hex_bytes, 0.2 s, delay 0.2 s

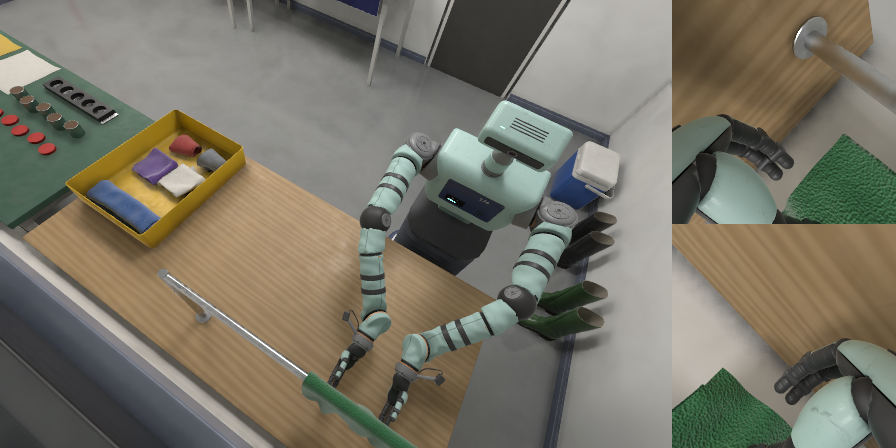R 85 913 71, -49 -43 -76, -23 90 -36, 45, tips 12 10 104, 18 68 105, 3 69 105. L 225 914 -20, -49 -42 -76, 23 -91 35, 46, tips 13 -10 105, 18 -69 105, 4 -69 105. Base. Camera 1832, 8 85 52, 100 -10 0

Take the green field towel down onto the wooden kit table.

7FC80887F81C8038077088008008008008008008008008007FD7F688B7BF8037F76C1800800800800800800800800800800800800
